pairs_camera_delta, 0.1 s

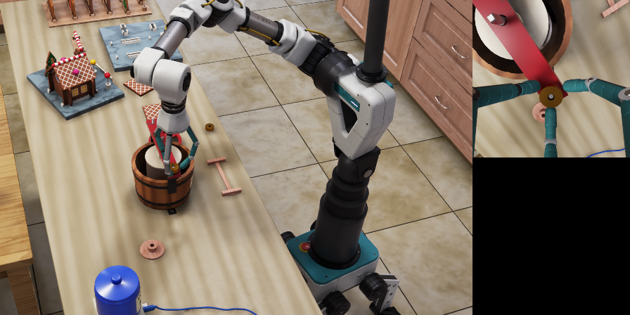R -168 24 1792, -6 73 68, 74 49 -46, 33, tips 0 -22 199, 20 12 199, -21 11 200. Base. Camera 1435, 6 -73 -68

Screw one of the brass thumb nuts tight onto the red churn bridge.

position x=+0 y=+0 z=+0 rotation rx=+2.1 ry=-24.9 rz=-23.1 grip=+2 thumb thumb_x=+0 thumb_y=-2 thumb_z=+0 index index_x=+1 index_y=+0 index_z=+0 middle middle_x=+0 middle_y=+0 middle_z=+0 | base forward=+0 left=+0 turn_left=+0.0
